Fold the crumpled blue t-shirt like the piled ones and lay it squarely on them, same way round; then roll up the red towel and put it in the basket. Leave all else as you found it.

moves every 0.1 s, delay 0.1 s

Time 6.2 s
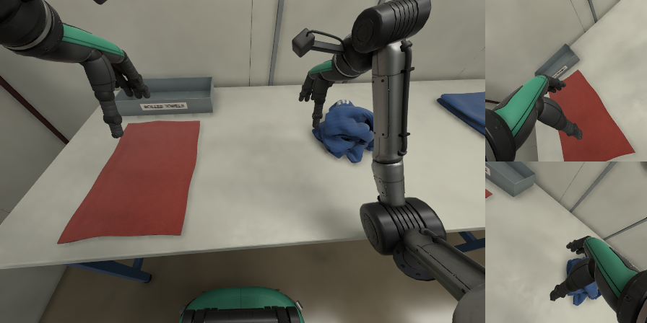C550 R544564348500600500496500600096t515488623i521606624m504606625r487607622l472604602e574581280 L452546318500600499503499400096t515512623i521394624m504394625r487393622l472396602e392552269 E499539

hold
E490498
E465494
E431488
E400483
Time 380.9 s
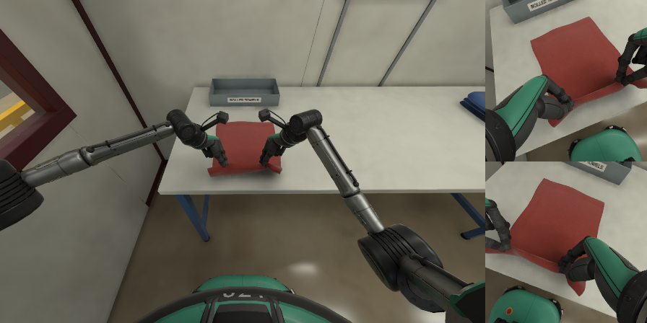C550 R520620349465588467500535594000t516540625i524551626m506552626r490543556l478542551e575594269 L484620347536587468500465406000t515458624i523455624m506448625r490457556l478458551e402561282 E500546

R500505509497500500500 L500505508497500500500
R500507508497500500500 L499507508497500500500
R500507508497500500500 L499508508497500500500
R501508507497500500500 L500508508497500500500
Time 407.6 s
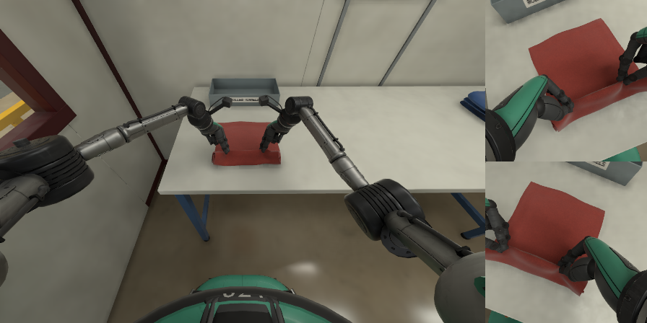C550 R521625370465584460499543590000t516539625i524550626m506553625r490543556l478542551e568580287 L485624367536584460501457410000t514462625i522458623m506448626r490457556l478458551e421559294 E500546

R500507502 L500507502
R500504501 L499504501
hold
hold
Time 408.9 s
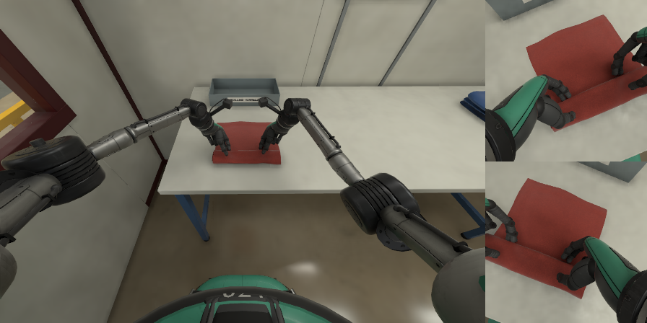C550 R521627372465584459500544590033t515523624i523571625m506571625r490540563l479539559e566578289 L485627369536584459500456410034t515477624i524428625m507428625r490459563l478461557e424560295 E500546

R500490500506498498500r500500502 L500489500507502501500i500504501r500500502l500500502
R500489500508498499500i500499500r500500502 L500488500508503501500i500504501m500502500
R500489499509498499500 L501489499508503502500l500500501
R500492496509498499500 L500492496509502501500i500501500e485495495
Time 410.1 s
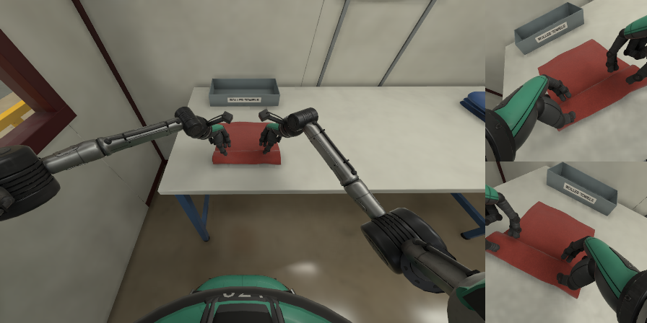C550 R521621368470595490492508599031t515524624i524570626m506570625r490540566l478539560e578589274 L485621365530595490493492401031t515477624i524430626m506430625r490459566l478461559e408559287 E500546

R500499492509499500500 L500499491509502500500
R500499491509498500500 L500500491509501500500
R500499492509498500500 L500499492509501500500
R500500492509498500500 L501499491509502500500
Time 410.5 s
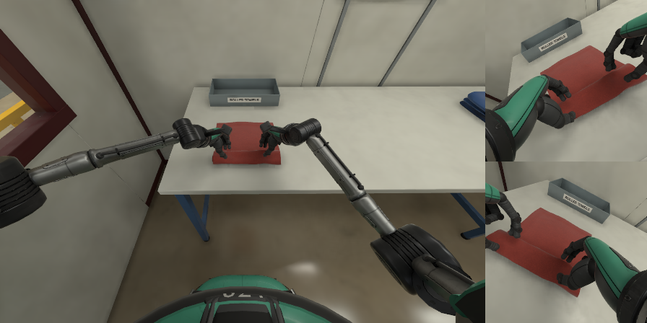C550 R521621365470595502490495599031t515524624i524570626m506570625r490540566l478539560e581593267 L485621362530595502491505401031t515477624i524430626m506430625r490459566l478461559e403561283 E500546

R500500492509498500500 L500499492509502500500
R500499493508498500500 L500500492508502500500
R500499494507499500500e508502489 L500500493507501500500e494503493
R500500495506499500500 L500500495505501500500
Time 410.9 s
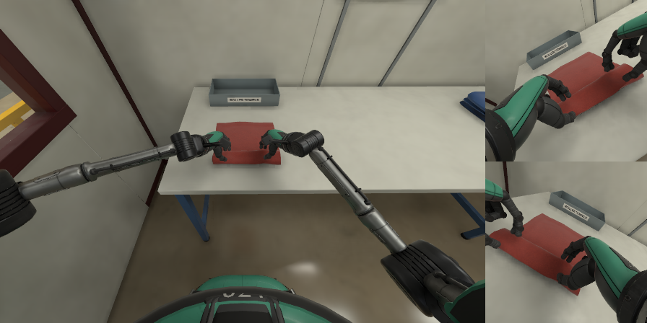C550 R521620362470594514487482597031t515524624i524570626m506570625r490540566l478539560e585595261 L485620359530594514488518402031t515477624i524430626m506430625r490459566l478461559e400563279 E500546

R500500496504499500500 L501500496504501500500
L500500498
hold
hold
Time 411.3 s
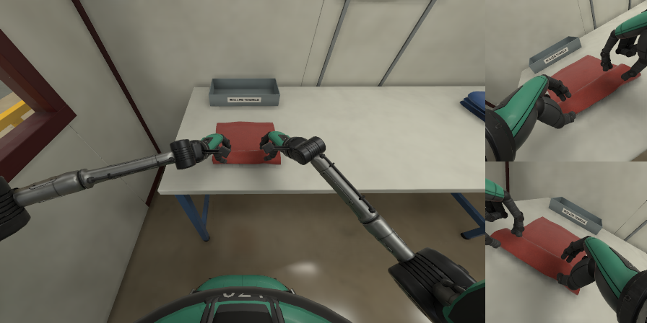C550 R521620360470593519486476596031t515524624i524570626m506570625r490540566l478539560e587595258 L486620357530593519487524404031t515477624i524430626m506430625r490459566l478461559e398564277 E500546

hold
hold
R500500498 L500500498 B502500500
R500500496 L500500496 B504500500
R500500495 L500500495 B505500500
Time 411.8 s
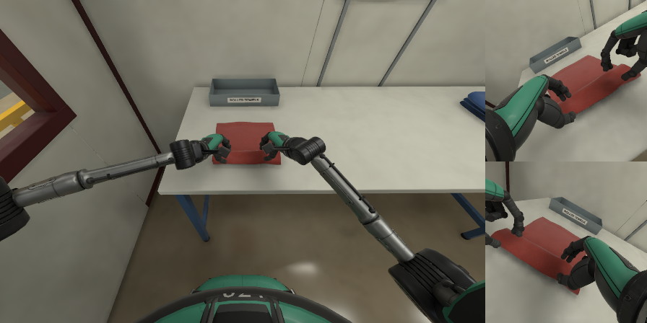C550 R521620360470593519486476596031t515524624i524570626m506570625r490540566l479539560e587595258 L486620357530593519487524404031t515477624i524430626m506430625r490459566l478461559e398564277 E500546

R499501493 L500500494 B507499500
R499500491 L499500491 B509499500
R500500490 L500500490 B510499500
R500500489 L499500489 B511500500
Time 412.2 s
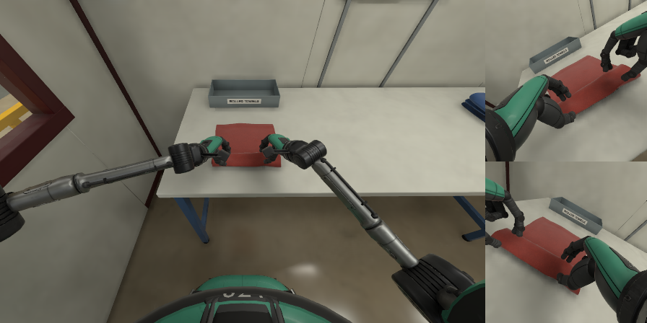C550 R521620356470593519486476596031t515524624i524570626m506570625r490540566l479539560e587596255 L485620353530593519487524404031t515477624i524430626m506430625r490459566l478461559e397564275 E500546

R499500487 L499500487 B513500500
R499500486 L499501486 B514499500
R499500486 L499501485 B515499500
R500500485 L500500485 B515499500
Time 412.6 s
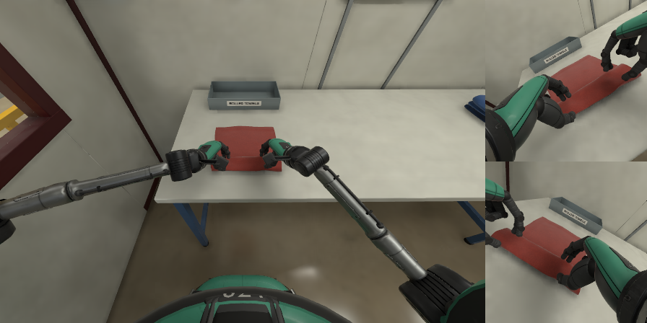C550 R521620351470593519486476596031t515524624i524570626m506570625r490540566l478539560e589597250 L485620348530593519487524404031t515477624i524430626m506430625r490459566l478461559e395565272 E500546

R499500484 L500500484 B516499500
R499500483500500500500 L499500484 B516499501
R499500484 L499500484 B517499501
R499500484 L500500484e494497494 B517499500
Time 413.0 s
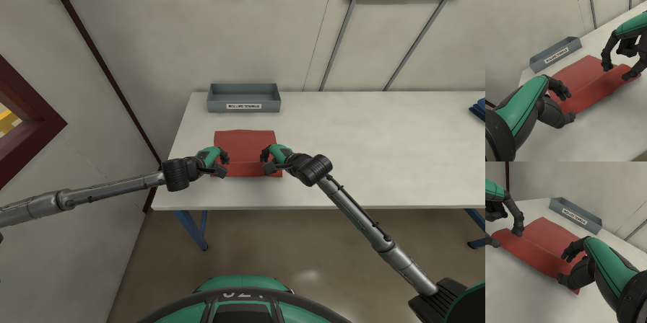C550 R521620344469593519486476596031t515524624i524570626m506570625r490540566l478539560e591597245 L485620341530593519487524404031t515477624i524430626m506430625r490459566l478461559e393565268 E500546

R499500485 L500499484 B516499500
R499500485 L500500485 B515499500
R499500485 L499500485 B515499500
R500499486 L499500486 B514499500
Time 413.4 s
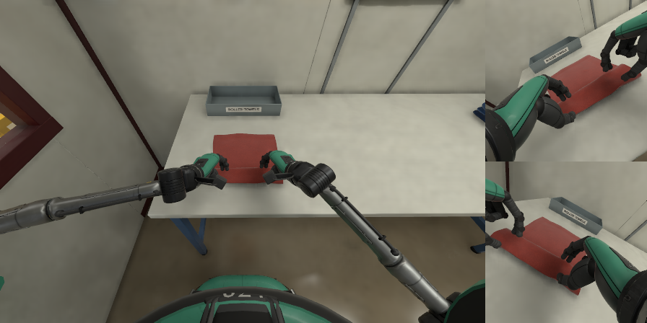C550 R520620337469593519486476596031t515524624i524570626m506570625r490540566l478539560e592597240 L485620334530593519487524404031t515477624i524430626m506430625r490459566l478461559e390565265 E500546

R500500488 L499500488 B513499500
R499500488 L500500488 B511499500
R499500490 L500500490 B510500500
R500499491 L500499491 B509500500
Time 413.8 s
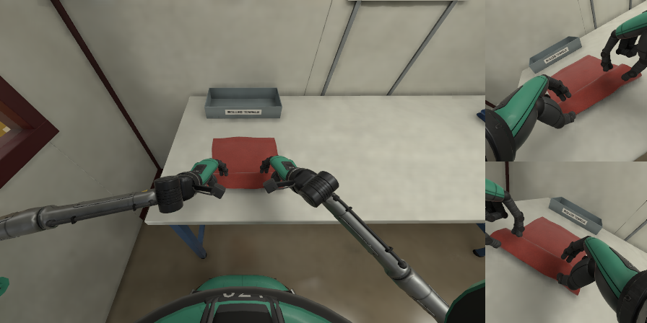C550 R520620332469593519486476596031t515524624i524570626m506570625r490540566l478539560e593597235 L484621329530593519487524404031t515477624i524430626m506430625r490459566l478461559e389565263 E500546

R499499493 L499499493 B507499500
R499500495 L499500495 B505499500
R500500496 L501500496 B503500500
hold
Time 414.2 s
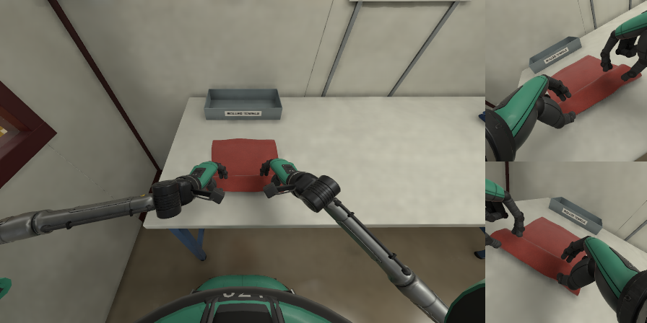C550 R520620329469593519486476596031t515524624i524570626m506570625r490540566l478539560e594597233 L484620326530593519487524404031t515477624i524430626m506430625r490459566l478461559e388565262 E500546

hold
hold
hold
R501500500
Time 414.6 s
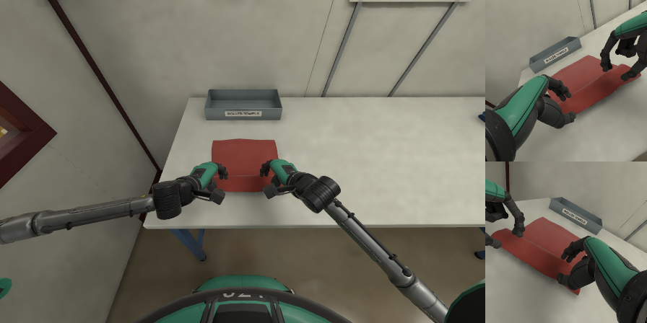C550 R520620329469593519486476596031t515524624i524570626m506570625r490540566l478539560e594597234 L484620326530593519487524404031t515477624i524430626m506430625r490459566l478461559e388565262 E500546

hold
hold
R500500501499500500500t500501500i500499500m500499500 L500500501499500500500t500499500i500501500m500501500
R500500503498500500500t500503500i500498500 L500500503498500500500t500497500i500502500
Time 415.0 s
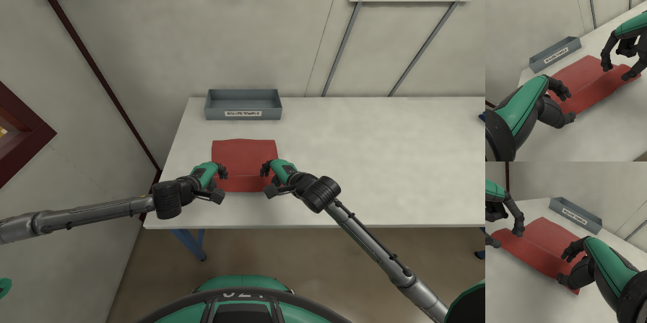C550 R520620329469593519486476596031t515524624i524570626m506570625r490540566l479539560e594597233 L484620326530593519487524404031t515477624i524430626m506430625r490459566l478461559e388565262 E500546

R500501505496501500500t500509498i500495499m500496499r500500498l500500498 L500501505496499500500t500491498i499505499m500504499r500500498l501500498
R500502506495501500500t500501500i500498500m500499500r499500500l501500500 L500501507495499500500t500498500i500502500m500501500r500501500l501500500
R500502507494501500500i500501500r500500501 L500501508494499500500t500502500i500499500
R499501507493501500500r500500501l500500501 L499501508493499500500r500500501l500500501
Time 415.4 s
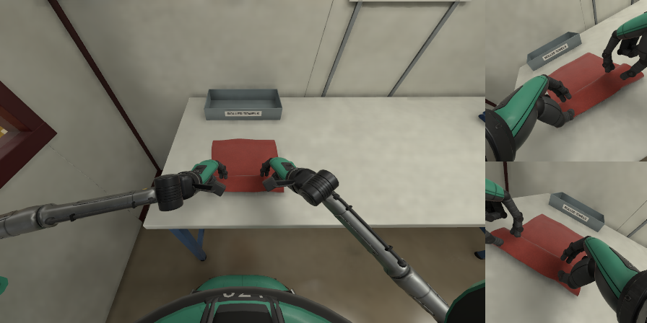C550 R520621331470594514487482598024t515528624i524566625m506568625r490540565l479539559e593597237 L484621328530594514488518402023t515472624i523434625m506433625r490460565l479461559e389564264 E500546

R499501507493501500500 L499502508493499500500
R500501507493501500500 L500502509493499500500
R500502508493501500500 L500501509493499500500
R500502508493501500500 L500501509493499500500
